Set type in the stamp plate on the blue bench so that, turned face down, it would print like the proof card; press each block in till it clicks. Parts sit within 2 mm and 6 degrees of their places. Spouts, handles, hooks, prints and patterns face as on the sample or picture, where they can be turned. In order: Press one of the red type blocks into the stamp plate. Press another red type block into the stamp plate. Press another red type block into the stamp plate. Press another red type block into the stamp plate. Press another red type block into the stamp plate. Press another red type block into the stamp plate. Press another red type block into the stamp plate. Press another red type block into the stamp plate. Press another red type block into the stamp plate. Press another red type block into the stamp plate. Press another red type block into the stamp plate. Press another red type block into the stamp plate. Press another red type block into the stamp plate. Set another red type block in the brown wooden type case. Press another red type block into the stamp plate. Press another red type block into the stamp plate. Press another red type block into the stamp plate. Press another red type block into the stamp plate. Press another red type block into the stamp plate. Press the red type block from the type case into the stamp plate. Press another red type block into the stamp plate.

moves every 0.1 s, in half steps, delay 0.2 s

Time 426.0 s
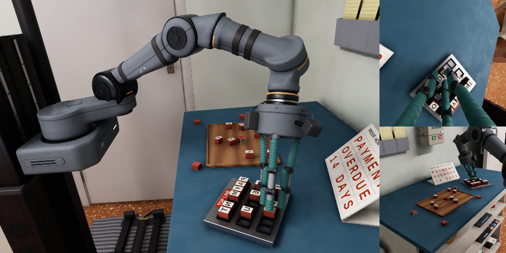C523 R533596364482591462459458419025e495515417

R498496498
R498496498500500502500
hold
hold
hold
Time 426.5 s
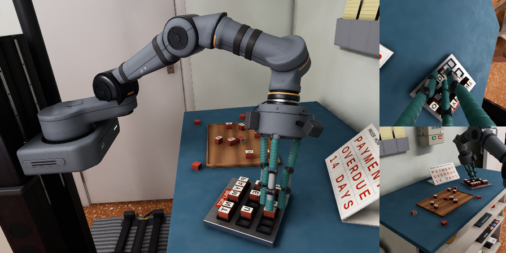C523 R533596364482591462459458419025e495515417

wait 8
R498496500500500500510
R498496500500500500508
hold
hold
hold
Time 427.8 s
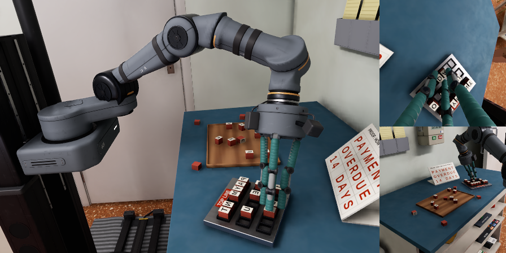C523 R533596364482591462459458419025e495515417

hold
hold
hold
R500494500
R500480500
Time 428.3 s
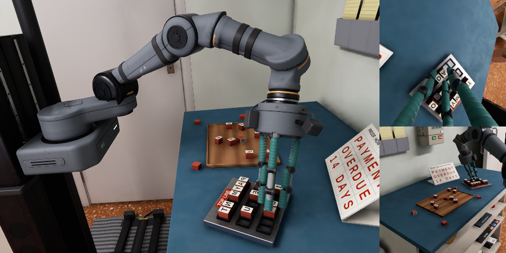C523 R533595364481591462459458419034e495514417

R500468504502494502500
R500460514506484508500
R498460526512470514500
R497472538520452520500
R497486546526438524500
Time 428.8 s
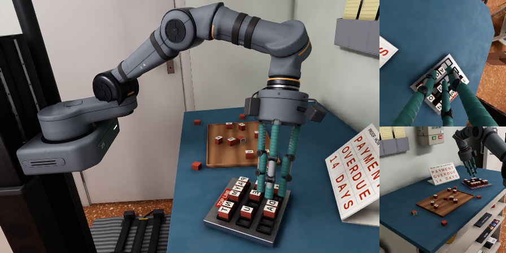C523 R533587366481591463469459414034e494511417

R497496550530430527500
R497500552530426525500
R497504552532424523500
R495504554532424521500
R495504554532424519500
